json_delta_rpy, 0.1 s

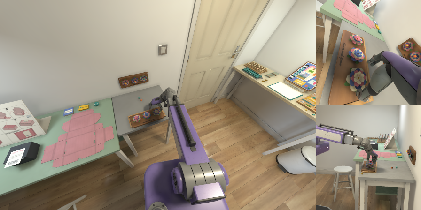R 604 93 66, 0 -1 -100, 34 94 -1, 83, tips 15 -1 122, 24 97 121, 6 96 123, -9 32 78, -18 32 70. Base. Camera 32 159 816, 63 -10 -77, -15 -99 0

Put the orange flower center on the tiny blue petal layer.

{"arm": {"position": {"x": 16.8, "y": 12.3, "z": 0.0}, "rotation": {"roll": 0.2, "pitch": 0.0, "yaw": 0.6}, "grip": 0.71, "thumb": {"thumb_x": 0.2, "thumb_y": 3.4, "thumb_z": 0.0}, "index": {"index_x": -0.1, "index_y": -1.9, "index_z": 0.6}, "middle": {"middle_x": 0.0, "middle_y": -3.8, "middle_z": 0.0}}}
